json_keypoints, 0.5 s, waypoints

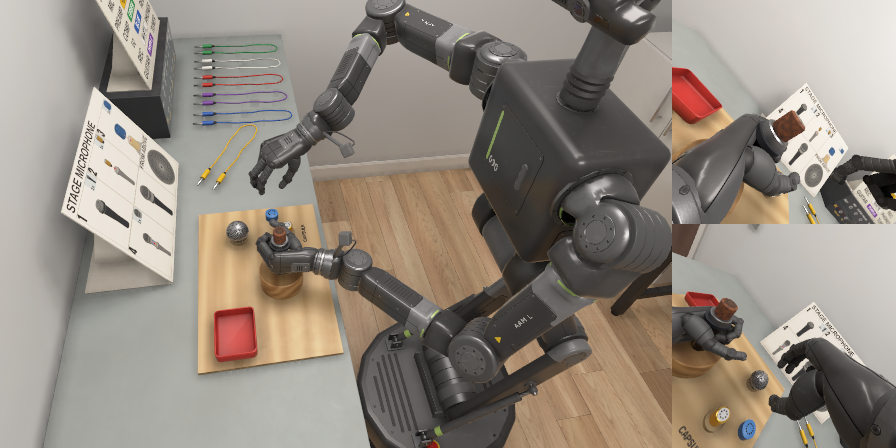R 483 -226 175, 31 0 -95, 88 37 29, 42, tips 15 18 124, 24 75 126, 6 75 125, -10 41 65, -22 40 58. L 514 -131 130, 50 -86 6, -86 -50 0, 8, tips 15 -16 124, 17 -40 87, 5 -38 71, -10 -34 65, -20 -32 63. Base. Camera 525 587 951, -16 -65 -74, -98 18 5
{"right": {"points": [445.4, -226.4, 289.3, 455.5, -237.9, 166.3, 510.2, -214.7, 184.3], "thumb": [15.1, 18.0, 124.3], "index": [24.1, 75.2, 125.6], "middle": [5.9, 74.9, 125.1], "ring": [-9.9, 40.8, 65.0], "little": [-21.7, 39.7, 57.7]}, "left": {"points": [454.3, -27.7, 121.8, 502.1, -138.4, 129.6, 526.7, -124.2, 129.6], "thumb": [15.3, -15.8, 124.2], "index": [16.8, -40.1, 87.4], "middle": [4.8, -38.3, 70.9], "ring": [-9.8, -34.4, 65.0], "little": [-19.7, -32.0, 63.5]}, "base": [0.0, 0.0, 0.000]}

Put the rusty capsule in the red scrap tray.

{"right": {"points": [466.4, -101.0, 325.6, 454.0, -109.1, 202.5, 510.9, -86.0, 210.9], "thumb": [15.2, 17.8, 124.3], "middle": [5.9, 74.5, 125.0], "ring": [-9.9, 39.8, 65.9], "little": [-20.9, 38.7, 60.0]}, "left": {"points": [454.8, -27.3, 122.0, 502.2, -138.3, 129.3, 527.7, -123.5, 129.4], "thumb": [15.4, -15.9, 124.3], "index": [16.8, -40.2, 87.3], "middle": [5.0, -41.4, 64.5], "ring": [-10.4, -37.7, 59.3], "little": [-18.1, -31.9, 63.6]}, "base": [0.0, -0.1, 0.000]}
